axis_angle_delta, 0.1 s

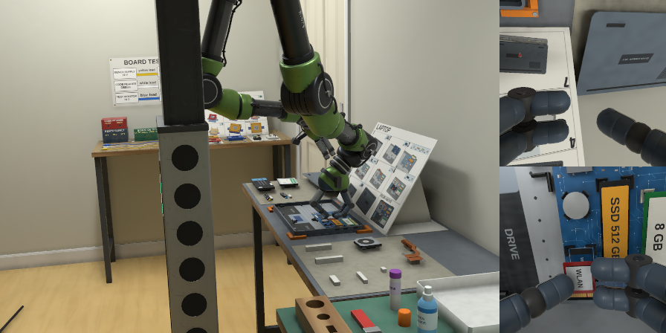R 303 90 837, -9 1 -100, 100 0 -9, 12, tips 0 -15 130, 12 14 131, -12 14 130. L 390 389 971, 50 27 -82, -7 96 27, 18, tips 0 19 129, 12 -17 131, -12 -17 130. Base. Camera -182 -1409 1327, 16 97 -20, 98 -17 -4

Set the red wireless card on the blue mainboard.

right position: 0.0 0.1 -0.7; gripper: 0.0; thumb: 0.0 0.4 -0.2; index: 0.0 -0.4 -0.2; middle: 0.0 -0.3 -0.1
left position: 0.0 0.0 0.0; gripper: 1.8; thumb: 0.0 0.0 0.0; index: 0.0 -0.1 0.0; middle: 0.0 0.0 0.0
